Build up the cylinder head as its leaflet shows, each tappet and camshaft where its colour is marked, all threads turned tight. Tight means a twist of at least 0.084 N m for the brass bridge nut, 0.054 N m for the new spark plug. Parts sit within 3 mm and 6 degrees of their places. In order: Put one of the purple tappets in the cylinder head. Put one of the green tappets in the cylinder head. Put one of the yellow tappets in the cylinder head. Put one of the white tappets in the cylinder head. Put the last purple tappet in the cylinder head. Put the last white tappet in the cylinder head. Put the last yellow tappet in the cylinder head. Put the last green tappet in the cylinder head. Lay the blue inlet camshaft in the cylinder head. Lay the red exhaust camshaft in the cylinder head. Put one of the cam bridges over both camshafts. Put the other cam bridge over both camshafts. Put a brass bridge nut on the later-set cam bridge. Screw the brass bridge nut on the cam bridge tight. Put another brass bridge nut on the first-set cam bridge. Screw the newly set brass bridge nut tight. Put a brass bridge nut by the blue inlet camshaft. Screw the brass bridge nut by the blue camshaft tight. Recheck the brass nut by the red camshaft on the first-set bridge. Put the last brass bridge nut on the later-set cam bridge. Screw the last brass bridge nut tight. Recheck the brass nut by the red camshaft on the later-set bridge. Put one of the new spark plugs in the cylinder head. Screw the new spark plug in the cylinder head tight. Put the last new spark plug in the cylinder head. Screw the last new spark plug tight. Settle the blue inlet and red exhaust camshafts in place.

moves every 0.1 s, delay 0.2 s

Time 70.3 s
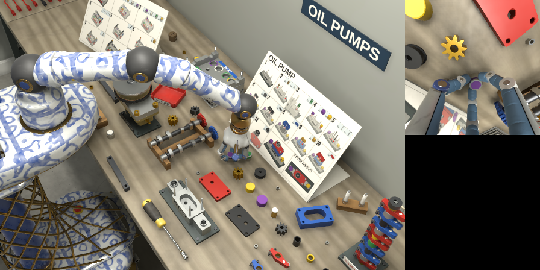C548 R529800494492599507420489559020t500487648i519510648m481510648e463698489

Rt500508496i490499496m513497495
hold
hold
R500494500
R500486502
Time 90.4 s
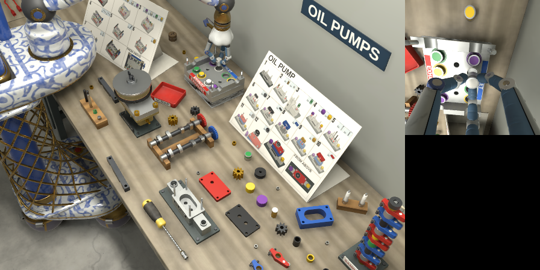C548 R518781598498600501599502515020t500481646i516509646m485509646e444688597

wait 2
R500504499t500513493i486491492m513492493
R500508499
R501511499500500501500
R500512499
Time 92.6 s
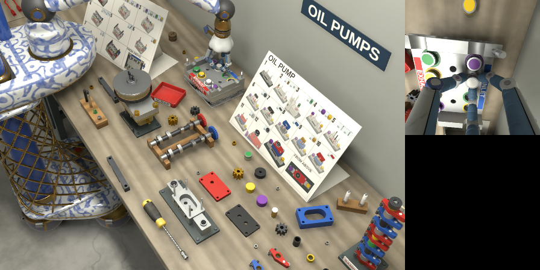C548 R519789597497600501599503515024t500479646i518510647m483510646e446694597

hold
Rt500497500i503502500
hold
hold
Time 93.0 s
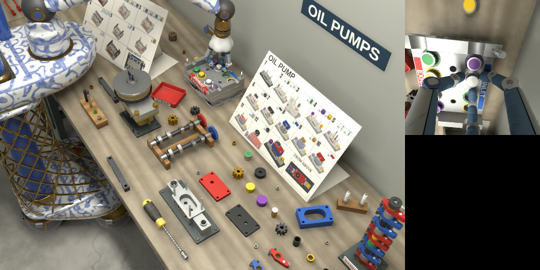C548 R519789597497600501599503515033t500475646i521512647m479512646e446694597

hold
R500493500
R499485500
R497474502500502499500
R495465505500504499500
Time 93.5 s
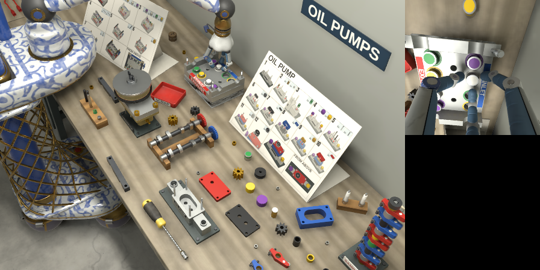C548 R519787597497600501599503515035t500475646i522513647m478513646e445693597

R488460513499508498500
R480463521499513497500
R473476529499516497500
R469495533498518497500
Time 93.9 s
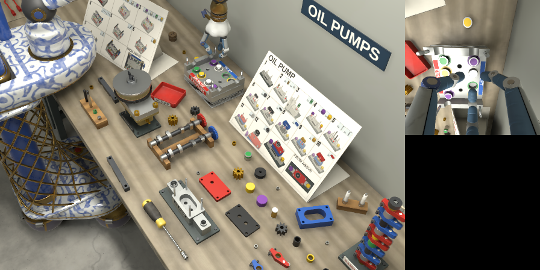C548 R515771602500600501600500505035t500475646i522513647m478513646e440680599

R469515534498519496500
R470529533499519495500
R476535526500515496500
R483534519500510498500
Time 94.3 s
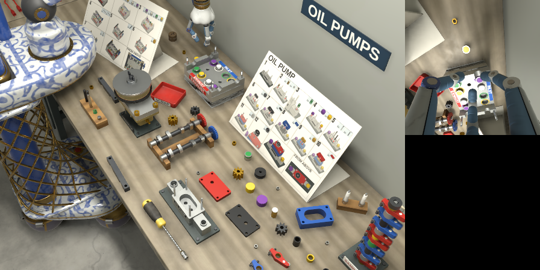C548 R502772616507600498597493478035t500475646i522513647m478513646e429667610

R489528511500506499500
R494520506
R497512503
R499507501500500500500
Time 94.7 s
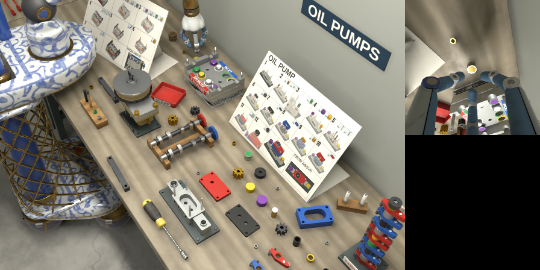C548 R495786624510599497593490464035t500475646i522513647m478513646e427670619

hold
hold
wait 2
R500500500
hold
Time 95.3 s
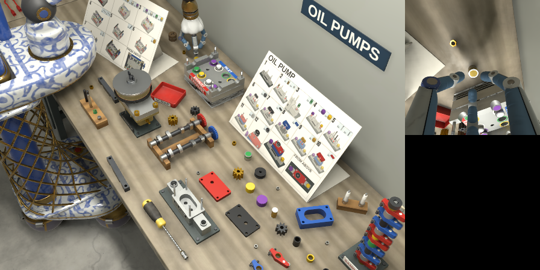C548 R495789624510599497593490464035t500475646i522513647m478513646e428672620

hold
R500504499t500497500i502501500m498501500
R499510499
R499516499t500498500
R499519499
R499518499
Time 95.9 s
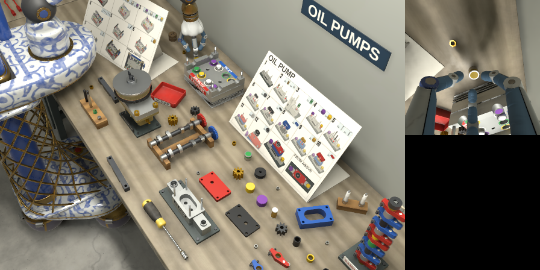C548 R494792624510599497593490464038t500472646i523514647m477514646e429673620

R500514500
R500509500
R500505500
R500502500
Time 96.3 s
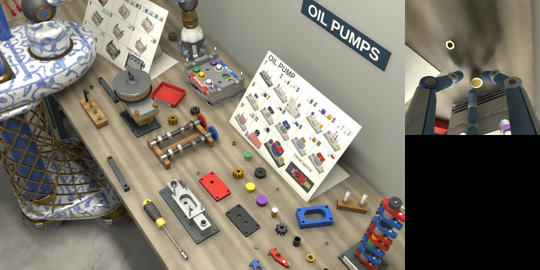C548 R494799624509599497593490464039t500472646i524514647m476514646e431677620

hold
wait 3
Rt500506502i494496500m505497501
hold
Rt500507502i494496500m506496500
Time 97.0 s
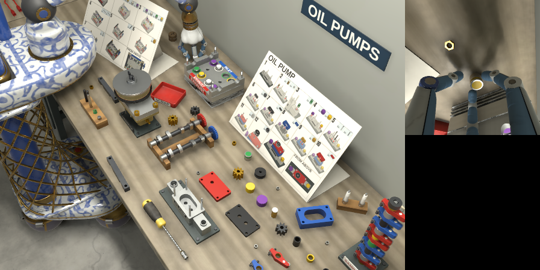C548 R494800623510599497593490464039t500472646i524514647m476514646e432678620

Rt500510500i496498500m505497500
Rt500511498i495498499m505497499
Ri493497499m508496498
Ri491497498m510496497
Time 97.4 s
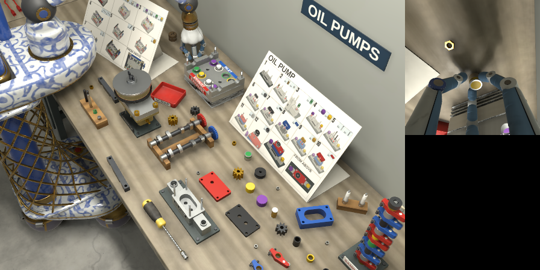C548 R494800623510599497593490464025t500482648i519510647m481511647e432678620

Ri490497497m511496496
Rt500503499i488498496m512497495
Rt500505499i488498495m513497495
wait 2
R500493500t500501499i498500499m502500499
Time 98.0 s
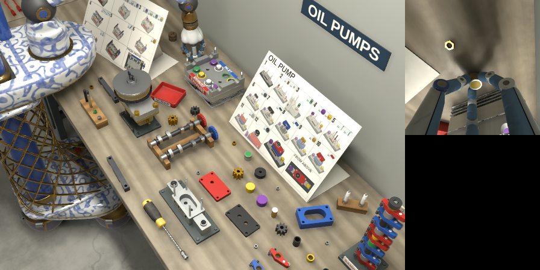C548 R494800623510599497593490464019t500488647i518510648m482510647e432678620

R500484500t500501498i496499498m503499498
R500471500t500501497i495499497m505499497
R500461500i494498497m507498497
R500450500t500502498i492498496m509497496
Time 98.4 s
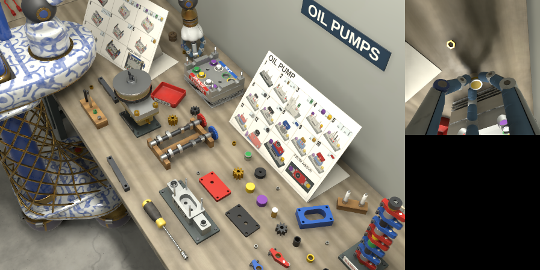C548 R494795624510599497593490464021t500488647i519510648m481511647e431676620

R500443499499500501500t500503499i490497496m510497496
R500439499
R500440500499501501500
R500445500
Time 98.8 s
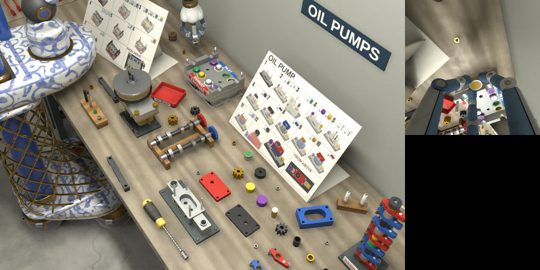C548 R494772623510599496593490464020t500488645i518510647m482510647e423664618

R500452500499500502500
R501463500
R500475500
R500485500
